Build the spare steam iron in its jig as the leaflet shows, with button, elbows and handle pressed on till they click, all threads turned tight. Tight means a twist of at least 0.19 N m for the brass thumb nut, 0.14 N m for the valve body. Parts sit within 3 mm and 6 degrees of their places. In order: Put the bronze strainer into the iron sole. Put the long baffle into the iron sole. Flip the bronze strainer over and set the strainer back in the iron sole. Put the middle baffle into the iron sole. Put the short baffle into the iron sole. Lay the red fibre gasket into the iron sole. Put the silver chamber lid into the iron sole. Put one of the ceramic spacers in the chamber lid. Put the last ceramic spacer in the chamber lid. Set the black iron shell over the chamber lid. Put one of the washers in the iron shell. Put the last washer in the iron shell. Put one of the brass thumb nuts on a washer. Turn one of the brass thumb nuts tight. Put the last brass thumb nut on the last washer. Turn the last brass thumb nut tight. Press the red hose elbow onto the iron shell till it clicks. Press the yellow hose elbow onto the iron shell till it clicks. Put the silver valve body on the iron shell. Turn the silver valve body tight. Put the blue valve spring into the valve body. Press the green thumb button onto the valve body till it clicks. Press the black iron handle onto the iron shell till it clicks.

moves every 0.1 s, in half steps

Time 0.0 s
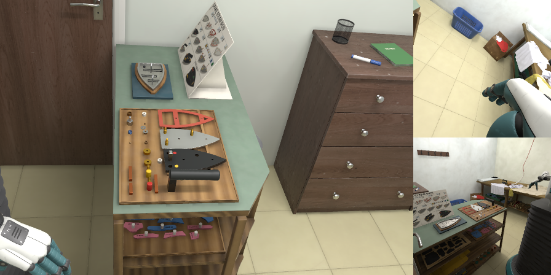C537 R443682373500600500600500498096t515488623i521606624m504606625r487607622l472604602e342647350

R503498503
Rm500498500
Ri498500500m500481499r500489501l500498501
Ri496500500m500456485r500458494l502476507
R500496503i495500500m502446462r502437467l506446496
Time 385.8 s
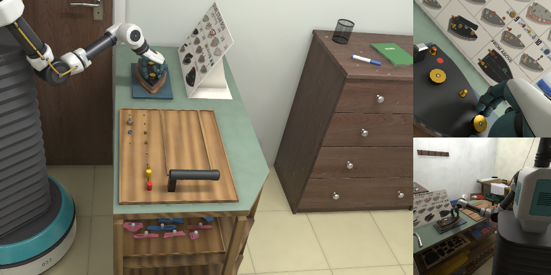C537 R475727639500600500588500548036t515522624i523572625m506572625r490540566l479539560e392699582

R497498500500414500500
R498498501500416500500
R497496500500440500500
R497496500501472502500
hold
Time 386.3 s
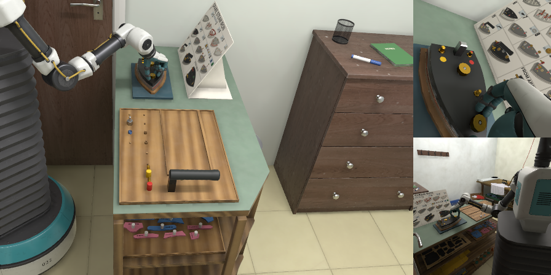C537 R475727639500600500555500584036t515522624i523572625m506572625r490540566l479539560e401697572

hold
hold
hold
R496494498
hold
hold
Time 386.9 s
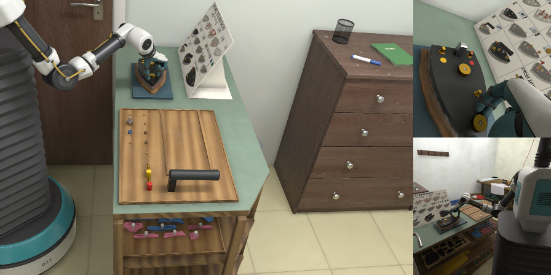C537 R475726639500600500555500583036t515522624i523572625m506572625r490540566l479539560e401697572

hold
Rt500505500i500495500m500495500
hold
Ri500495500m500495500
Rt500504500i500495500m500495500
Ri500495500m500495500
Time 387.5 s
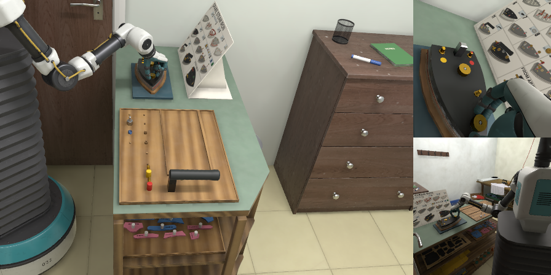C537 R475726638500600500555500583024t515527624i524566625m506566625r490540566l479539560e401697572

Rt500504500i500495500m500495500
R497496500t500504500i500495500m500500499
Rt501500500i500499500m500498499
Rt501509497i499495498m500494497r500500499l500500499
Rt502517495i498492497m499490497r500500497l501500497
Rt501517495i499491497
Ri499491497m499490497r500500497l501501497
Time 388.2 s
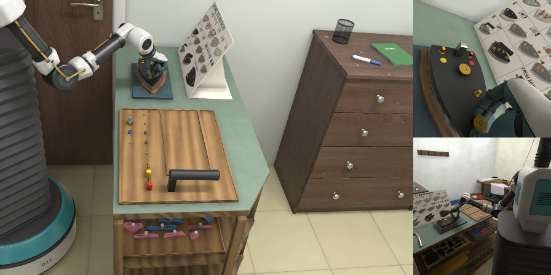C537 R475726639500600500555500583017t515531624i524562625m506563625r490540563l479539557e401697572

Rr500500497
Rt501516495i498491497r500500497l500500498
Rt501517494r500500497l500500498
R497496500500504500500
R497496500500522500500t501518494i498490497m500490496r500501497l500501498
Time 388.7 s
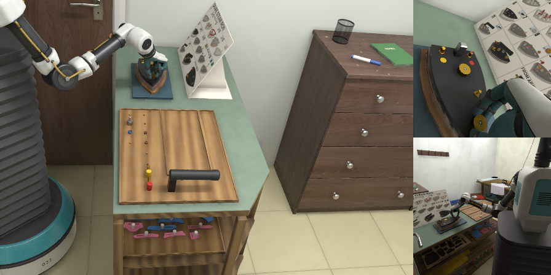C537 R475726639500600500556500583016t515531624i524562625m505562625r490540559l479540554e401697572

R497496500500542500500l500501498
R497496500499552498500t502519494l500501498
R497496500499556498500i498489496m500490495r499501499
R497496500499556498500t505521493i498488496m500488495r499501499l500501499
R497494500500554500500t506523491m500488494
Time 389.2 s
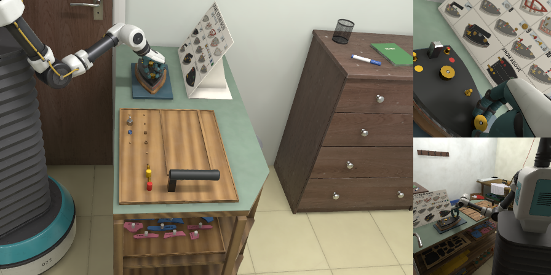C537 R475726639500600500585500553015t512532624i524561625m505562625r490542557l478541551e393699579

R499494498500542500500r500501499
R499494498500528500500
R497494500499520498500t507522492r500501499
R497494500499520498500
R499494498499520498500
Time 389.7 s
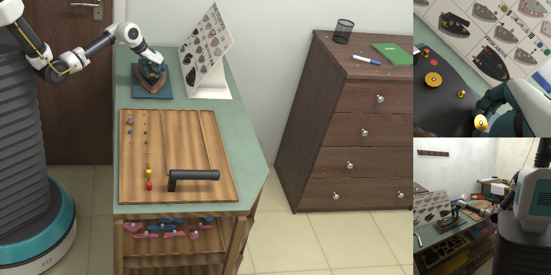C537 R475726639500600500595500531015t512532623i525561625m506562625r490543556l478542551e390699584

R499494498500520500500t508522492i497488496
R499494498500518500500
R497496500500518500500
R497496500500520500500
R497494500500520500500t509523492i496488495
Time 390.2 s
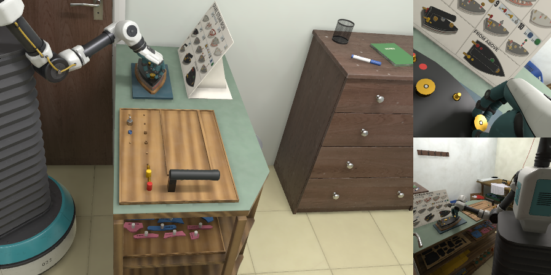C537 R475726639500600500599500515014t512532623i525560625m506562625r490543556l478542551e389698587

R497494500500520500500
R499494498499520498500
R497494500499520498500t511523491
R497494500500520500500
R497496500500520500500
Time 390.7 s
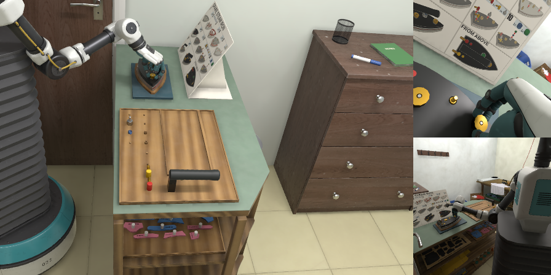C537 R475726639500600500600500497015t512532624i524560625m506562625r490543556l478542551e389697591

R497494500500520500500
R497494500500518500500
R497494500500520500500
R496494498500520500500
R496494498500520500500
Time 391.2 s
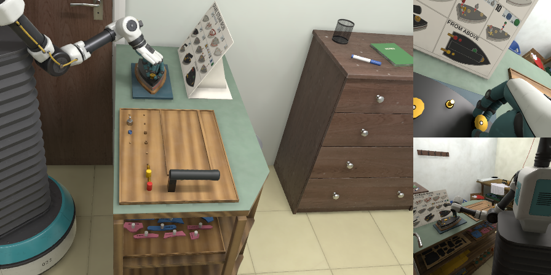C537 R475726639500600500598500481015t512532623i524561625m506563625r490543556l478542551e389696594

R497494500500520500500
R497496500500494500500t512523492i497486495
hold
hold
R497496500
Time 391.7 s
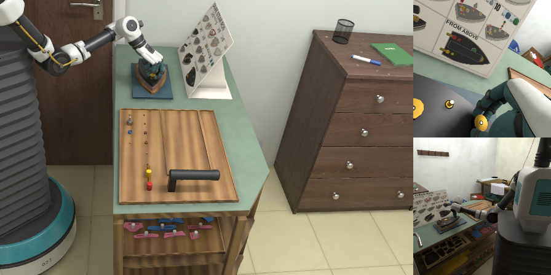C537 R475726639500600501598500482015t514532624i524561625m505563625r490543556l478542551e389696594

hold
Rt505513496i498492497m500493497
Rt500501500i500499500m500499500
Rt500498500i500502500m500502500
Rt500496500i500504500m500504500
Rt501491500i500510500m500509500r500499502l500499501
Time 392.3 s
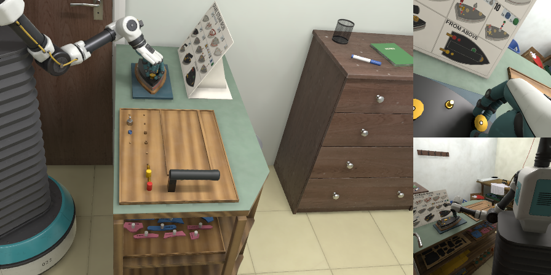C537 R475726639500600500598500481021t514529624i524564626m505565625r490543556l478542551e389696594

Ri499510500m500509500r500499504l501498503
Ri499507500m501504500l501498506
Ri500501500r500499506l500500504
Ri500499500r500500504l500499502
Rr500501503l500500502
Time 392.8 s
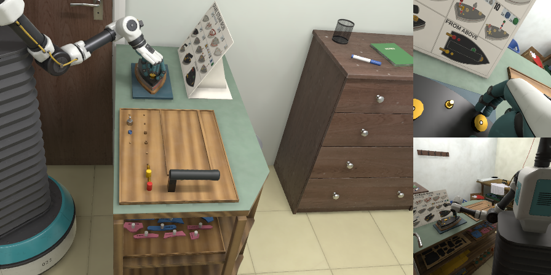C537 R475726639500600500598500481036t515521624i524572626m506572625r490541563l478540556e389695594

Rr500500502
Rt500501500l500500502
Rr500499501
R497496500500498500500r500499501
R497496500499472498500r500499501l501500501
R497496497499440498500
R498496494499420498500r500500501
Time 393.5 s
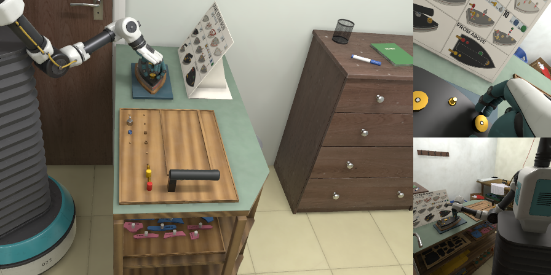C537 R475726639500600500600500500035t515522624i524572626m506572625r490540566l479539559e389697591

R499494496500416500500
R499496498500416500500
R497496500500418500500
R497496500500446500500
R497496500500476500500
